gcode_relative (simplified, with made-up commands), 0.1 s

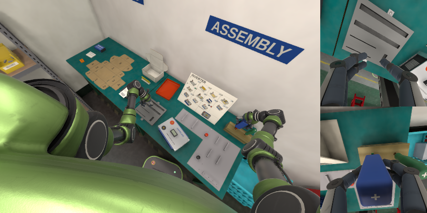R 617 -442 163, 0 -3 -100, -33 -94 3, 36, tips 0 -27 144, 12 26 146, -12 26 146. L 517 306 149, 0 -1 -100, 5 -100 1, 30, tips 0 24 146, 12 -23 146, -12 -23 146. Base. Camera 97 23 1015, 45 18 -87, 36 -93 0

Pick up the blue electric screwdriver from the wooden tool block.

T1 G91 G1 X0.0 Y0.0 Z0.0 A0.0 B0.0 C0.0 S20.6
T2 G91 G1 X0.0 Y0.0 Z0.0 A0.0 B0.0 C0.0 S30.4
